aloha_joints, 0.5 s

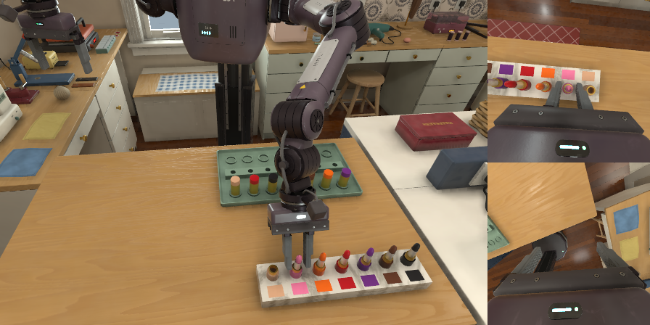R joints -16 140 24 107 -73 45 132, 445 -323 1184, 0 0 -100, 0 -100 0, 110. L joints 97 26 -123 54 -50 0 -39, 740 301 956, 46 14 -88, 29 -96 0, 28. Torso joints 771. Base. Camera 1072 243 1500, -74 -13 -66, -18 98 1
[1.694, 0.460, -2.144, 0.939, -0.865, 0.006, -0.684, 0.25, -0.277, 2.443, 0.425, 1.861, -1.271, 0.784, 2.305, 1.00, 0.771, 0.000, 0.000, 0.000]

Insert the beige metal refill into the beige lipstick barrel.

[1.821, 0.503, -2.153, 1.055, -0.960, 0.010, -0.614, 0.25, -0.275, 2.442, 0.424, 1.862, -1.273, 0.785, 2.305, 1.00, 0.770, 0.000, 0.000, 0.000]
